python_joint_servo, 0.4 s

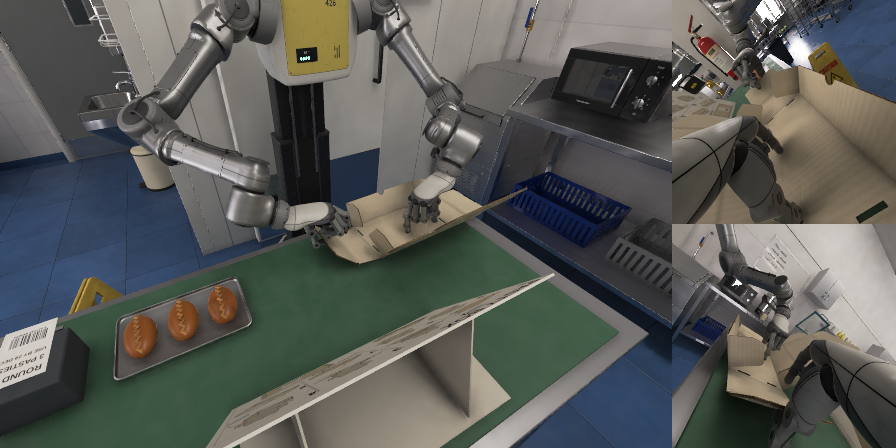R joints 28 54 -41 96 117 -38 -68, 596 -198 921, 17 45 -87, 28 83 48, 24, tips 15 23 122, 17 78 123, 7 47 80, -11 43 71. L joints 37 28 -44 92 64 -65 -42, 620 57 886, 12 0 -99, -5 100 -1, 52, tips 11 -4 134, 15 -98 135, 7 -47 79, -11 -43 69. Torso joints 860. Base. Camera 1112 -461 1420, -70 36 -62, 47 88 -2
right.servo_j([0.482, 0.939, -0.716, 1.670, 2.034, -0.666, -1.184])
right.gripper.move(0.024)
right.move_thumb(0.015, 0.023, 0.122)
right.move_index(0.017, 0.078, 0.123)
right.move_middle(0.007, 0.047, 0.080)
right.move_ring(-0.011, 0.043, 0.071)
left.servo_j([0.639, 0.480, -0.765, 1.602, 1.118, -1.126, -0.735])
left.gripper.move(0.052)
left.move_thumb(0.011, -0.004, 0.134)
left.move_index(0.015, -0.098, 0.135)
left.move_middle(0.007, -0.047, 0.079)
left.move_ring(-0.011, -0.043, 0.069)
torso.move(0.860)
base.move(0.000, 0.000, 0.000)

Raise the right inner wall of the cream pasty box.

right.servo_j([0.686, 0.998, -0.909, 1.861, 1.787, -0.627, -0.873])
right.gripper.move(0.022)
right.move_thumb(0.015, 0.024, 0.122)
right.move_index(0.018, 0.078, 0.124)
left.servo_j([0.637, 0.469, -0.780, 1.570, 1.103, -1.124, -0.736])
left.gripper.move(0.054)
left.move_thumb(0.011, -0.003, 0.134)
left.move_index(0.016, -0.099, 0.136)
left.move_middle(0.007, -0.047, 0.078)
left.move_ring(-0.011, -0.043, 0.070)
torso.move(0.858)
